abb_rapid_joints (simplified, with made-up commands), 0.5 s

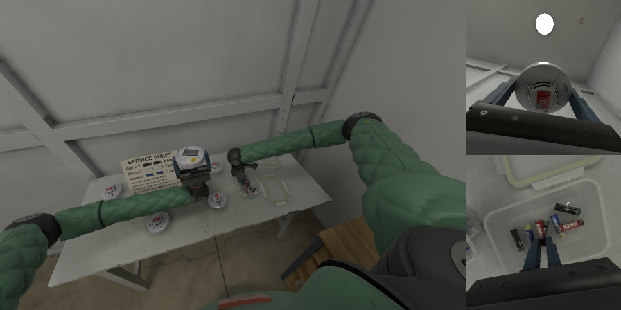R joints 79 47 -110 110 69 -78 -11, 662 -245 36, -3 -20 -98, -98 17 0, 13. L joints 57 30 -95 110 -125 -100 -84, 569 -2 378, 0 0 100, 0 -100 0, 99. Torso joints 753. Base. Head -17 42. Camera 144 -26 758, 70 -22 -68, -29 -96 0
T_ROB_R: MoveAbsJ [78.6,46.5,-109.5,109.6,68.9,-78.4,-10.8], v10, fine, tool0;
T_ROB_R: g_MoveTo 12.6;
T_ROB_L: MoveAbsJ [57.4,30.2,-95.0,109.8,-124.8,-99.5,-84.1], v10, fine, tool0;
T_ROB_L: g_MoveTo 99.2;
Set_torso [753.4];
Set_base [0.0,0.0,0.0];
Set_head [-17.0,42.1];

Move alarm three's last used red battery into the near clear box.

T_ROB_R: MoveAbsJ [79.2,46.1,-110.3,109.4,69.4,-78.5,-10.6], v10, fine, tool0;
T_ROB_R: g_MoveTo 25.6;
T_ROB_L: g_MoveTo 89.2;
Set_head [-16.9,42.0];
